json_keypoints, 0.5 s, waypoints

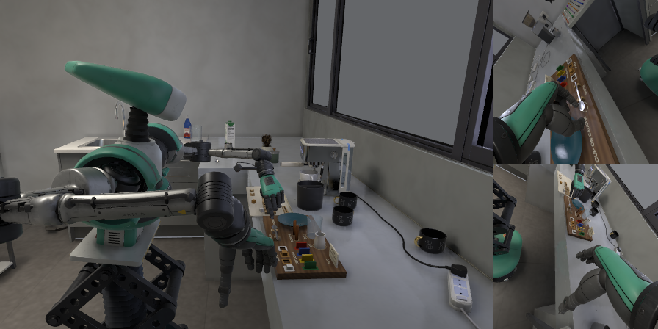R 330 -423 1041, 0 0 -100, 51 86 0, 96, tips 15 -12 123, 21 106 124, 4 106 125, -13 107 122, -28 104 102. L 467 150 926, 15 0 -99, -10 99 -2, 14, tips 15 -26 124, 15 -68 126, 6 -44 74, -10 -40 66, -21 -39 59. Base. Camera 306 -933 1395, 6 97 -25, 100 -6 1
{"right": {"points": [329.9, -422.7, 1161.3, 300.3, -472.7, 1041.4, 359.0, -372.7, 1041.2], "thumb": [15.0, -12.1, 123.1], "index": [21.1, 105.7, 124.2], "middle": [4.0, 106.3, 125.3], "ring": [-12.5, 106.7, 121.6], "little": [-28.1, 104.4, 102.2]}, "left": {"points": [449.5, 150.7, 1044.5, 465.3, 167.3, 925.5, 468.8, 133.3, 926.1], "thumb": [15.5, -26.4, 124.2], "index": [14.7, -67.5, 125.8], "middle": [6.4, -43.8, 73.7], "ring": [-10.0, -40.1, 65.8], "little": [-21.2, -39.0, 59.3]}, "base": [0.0, 0.0, 0.000]}

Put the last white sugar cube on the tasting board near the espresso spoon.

{"right": {"points": [330.0, -422.8, 1161.3, 300.3, -472.9, 1041.4, 359.0, -372.9, 1041.2], "thumb": [14.9, -12.0, 123.1], "index": [21.1, 105.6, 124.2], "ring": [-12.6, 106.7, 121.6]}, "left": {"points": [454.5, 325.2, 1028.2, 451.7, 342.3, 908.3, 457.3, 308.6, 908.2], "thumb": [15.4, -26.6, 124.2], "index": [14.5, -66.5, 125.8], "middle": [6.3, -44.1, 73.9], "ring": [-10.0, -40.2, 65.7], "little": [-20.8, -38.8, 58.7]}, "base": [-0.1, 0.2, 0.000]}
